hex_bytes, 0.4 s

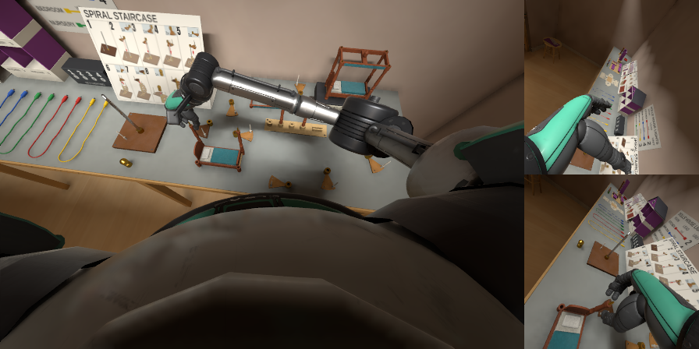R -224 445 344, -2 100 1, -92 -2 39, 27, tips 15 26 124, 23 68 125, 6 67 125, -10 40 66, -21 39 60. L -460 -83 289, -12 46 88, 92 -27 27, 96, tips 15 12 123, 21 -106 124, 4 -106 125, -13 -107 122, -28 -104 102. Base. Head -8 68. Camera 603, 0 93 37, 100 0 0

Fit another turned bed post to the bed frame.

80580A6F9800800800B8C800800800800800800800800800800800800800800800800800800800800800000800800800800800800800800800800800800800800800800800800800800
